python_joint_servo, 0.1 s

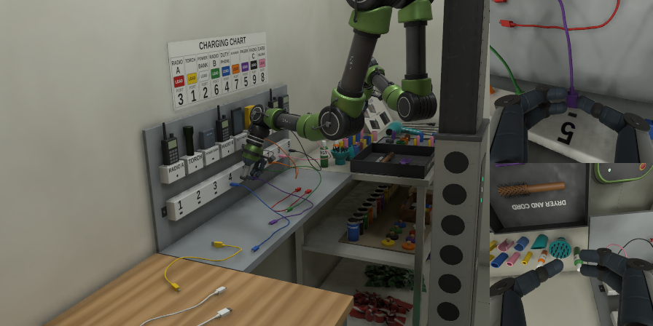R joints 44 -12 126 -20 -77 -131, 338 -489 218, 23 1 -97, 0 100 1, 21, tips 0 -19 129, 12 19 131, -12 19 131. L joints -22 12 80 -26 -86 -68, 565 42 97, 22 -32 -92, 13 95 -29, 11, tips 0 15 130, 12 -14 130, -12 -12 131. Torso joints 816. Base. Camera -281 1555 646, 48 -83 -27, -87 -49 -6
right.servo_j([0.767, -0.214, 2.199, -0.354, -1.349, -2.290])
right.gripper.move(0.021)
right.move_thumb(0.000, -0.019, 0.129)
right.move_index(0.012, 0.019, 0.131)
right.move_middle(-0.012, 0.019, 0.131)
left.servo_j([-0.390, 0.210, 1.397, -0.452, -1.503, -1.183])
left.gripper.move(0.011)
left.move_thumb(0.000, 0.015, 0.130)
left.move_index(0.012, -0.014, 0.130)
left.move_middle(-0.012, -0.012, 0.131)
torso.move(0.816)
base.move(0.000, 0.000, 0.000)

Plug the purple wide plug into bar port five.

right.move_index(0.012, 0.019, 0.130)
left.servo_j([-0.381, 0.217, 1.397, -0.450, -1.489, -1.186])
left.gripper.move(0.000)
left.move_thumb(0.000, 0.011, 0.128)
left.move_index(0.012, -0.009, 0.126)
left.move_middle(-0.012, -0.008, 0.128)
